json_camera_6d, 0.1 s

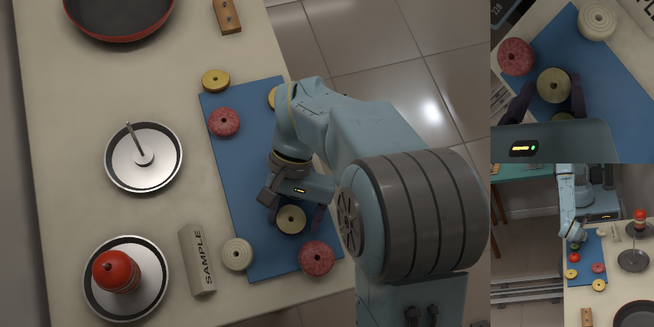R 51 85 774, -18 85 49, -97 -25 7, 61. Camera 778, 2 -36 -93
{"arm": {"position": [0.051, 0.085, 0.774], "rotation": [-0.176, 0.459, -0.871, -0.967, -0.245, 0.066], "gripper": 0.061}}

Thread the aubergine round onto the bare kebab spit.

{"arm": {"position": [0.051, 0.085, 0.774], "rotation": [-0.176, 0.459, -0.871, -0.967, -0.245, 0.066], "gripper": 0.046}}
